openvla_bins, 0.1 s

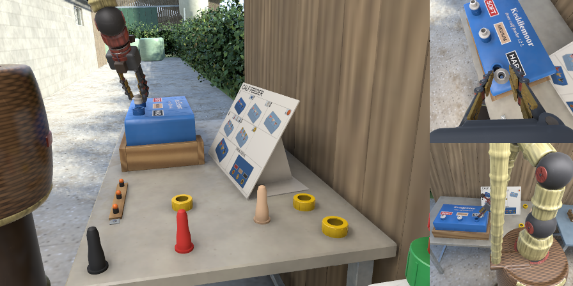R -266 -169 1197, 10 63 77, 99 2 -15, 40. Camera 1197, -4 -95 -29

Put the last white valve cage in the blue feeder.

126 128 135 128 128 128 65
